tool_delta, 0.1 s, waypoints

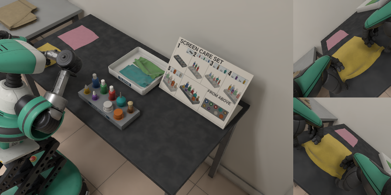R -615 1101 1224, -3 99 10, 55 -7 83, 38, tips 15 20 124, 21 74 125, 4 74 125, -12 75 122, -28 76 110. L -728 1102 1332, 8 100 -3, -78 5 -62, 40, tips 15 -19 124, 21 -74 126, 4 -74 125, -13 -74 122, -27 -75 109. Base. Camera 1124, 1 75 66, 100 -1 0

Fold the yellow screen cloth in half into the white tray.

R499499502500500499501t500503500i500499500m500501500r500496500l500497500 L499501502500500500492t500493500i500505500m500504500r500504500l500502500 B500500500
